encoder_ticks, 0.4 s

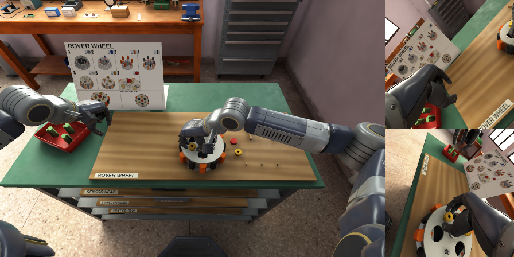R joints 34 72 -95 98 70 -51 2, 449 3 96, -1 -1 -100, 43 90 -1, 28, tips 15 25 124, 24 68 125, 6 68 125, -10 41 62, -21 39 57. L joints 79 82 -90 109 72 -57 17, 474 297 173, 0 0 -100, -96 26 0, 17, tips 15 -25 124, 15 -69 126, 6 -43 74, -10 -40 66, -21 -39 59. Torso joints 604. Base. Head 0 52. Camera 108 1 638, 61 0 -79, 0 -100 0
2434,2862,963,3166,2843,1465,2068,28,15,25,124,24,68,125,6,68,125,-10,41,62,-21,39,57,2951,2984,1027,3291,2869,1400,2245,17,15,-25,124,15,-69,126,6,-43,74,-10,-40,66,-21,-39,59,604,0,0,2048,2049,2640

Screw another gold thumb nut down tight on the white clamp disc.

2359,2866,1031,2969,3204,1317,1422,29,15,25,124,24,69,125,6,69,125,-10,41,65,-21,39,59,2951,2985,1028,3292,2870,1400,2245,17,14,-25,124,15,-69,126,6,-43,75,-10,-41,66,-21,-39,60,604,0,0,2048,2050,2639
